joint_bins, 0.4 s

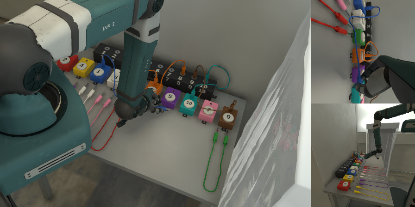R joints -18 89 104 -71 -53, 524 130 780, 61 -31 -73, 53 84 9, 2, tips 15 35 123, 16 60 125, 7 44 64. Torso joints 831. Base. Camera -12 -411 1653, 46 48 -75, 79 -60 9

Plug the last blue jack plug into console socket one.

104 87 169 124 193 0 128 128 128 128 128 128 128 128 128 128 128 128 128
